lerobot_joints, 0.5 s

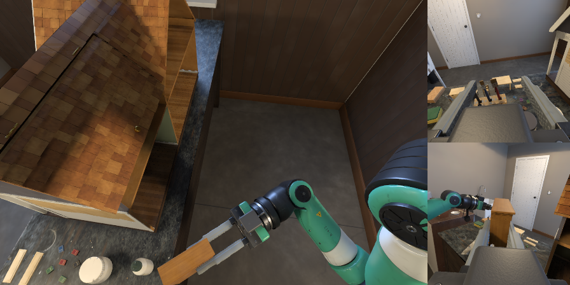R joints 36 -32 142 -93 81 109, 252 -85 378, 71 71 0, 71 -71 0, 26. L joints 0 3 113 0 -41 0, 509 199 310, 96 0 -26, 0 -100 0, 80. Torso joints 629. Base. Camera 217 -67 832, 13 -52 -85, -97 -25 0
{"right_j1.pos": 35.5, "right_j2.pos": -32.2, "right_j3.pos": 141.6, "right_j4.pos": -93.0, "right_j5.pos": 81.1, "right_j6.pos": 109.5, "right_grip.pos": 33, "left_j1.pos": 0.1, "left_j2.pos": 2.8, "left_j3.pos": 112.6, "left_j4.pos": 0.2, "left_j5.pos": -40.7, "left_j6.pos": -0.3, "left_grip.pos": 100, "t1.pos": 629.4, "forward.pos": 0.0, "left.pos": 0.0, "turn_left.pos": 0.0}

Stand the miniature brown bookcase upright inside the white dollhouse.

{"right_j1.pos": 35.4, "right_j2.pos": -32.2, "right_j3.pos": 141.6, "right_j4.pos": -93.0, "right_j5.pos": 81.0, "right_j6.pos": 109.4, "right_grip.pos": 0, "left_j1.pos": 0.1, "left_j2.pos": 2.8, "left_j3.pos": 112.5, "left_j4.pos": 0.1, "left_j5.pos": -40.7, "left_j6.pos": -0.3, "left_grip.pos": 100, "t1.pos": 629.5, "forward.pos": -11.3, "left.pos": -15.7, "turn_left.pos": 1.3}
